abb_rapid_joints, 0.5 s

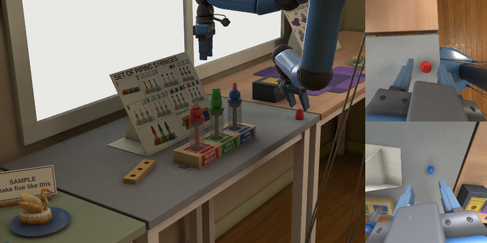R joints -12 56 40 0 -96 -6, 706 -88 1078, -1 0 -100, 30 -96 0, 54. L joints -45 8 86 22 -81 -59, 347 -170 915, -10 -43 -90, -97 23 0, 53. Torso joints 817. Base. Camera -553 1668 1554, 59 -74 -33, -79 -61 -3
T_ROB_R: MoveAbsJ [-11.5,55.7,39.8,0.0,-95.9,-5.7], vmax, fine, tool0;
T_ROB_R: g_MoveTo 54.3;
T_ROB_L: MoveAbsJ [-45.1,8.4,86.2,22.1,-80.9,-59.0], vmax, fine, tool0;
T_ROB_L: g_MoveTo 52.9;
Set_torso [816.9];
Set_base [0.0,0.0,0.0];

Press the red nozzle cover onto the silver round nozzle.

T_ROB_L: MoveAbsJ [-45.1,8.3,81.5,22.5,-76.7,-60.8], vmax, fine, tool0;
T_ROB_L: g_MoveTo 12.8;
